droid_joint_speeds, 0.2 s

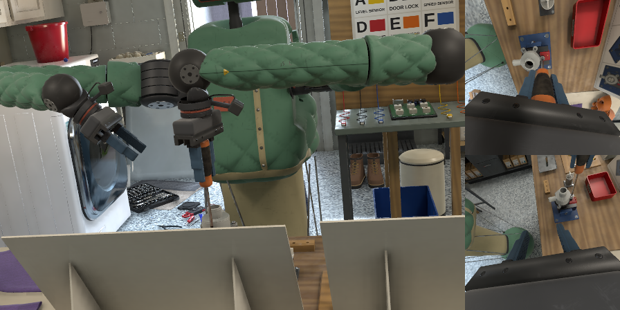R joints 118 72 -111 133 -52 51 138, 552 -192 243, 0 71 -70, 100 0 0, 55. L joints 99 30 -88 110 99 -94 149, 681 -12 218, 0 0 -100, 93 -38 0, 29. Torso joints 629. Camera 1869 259 584, -95 -17 -27, -14 98 -12

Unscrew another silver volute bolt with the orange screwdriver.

[-0.01, 0.00, -0.01, 0.00, -0.01, -0.01, 0.00, 0.50, -0.05, 0.01, 0.04, 0.00, -0.03, -0.03, -1.81, 1.00, 0.009]
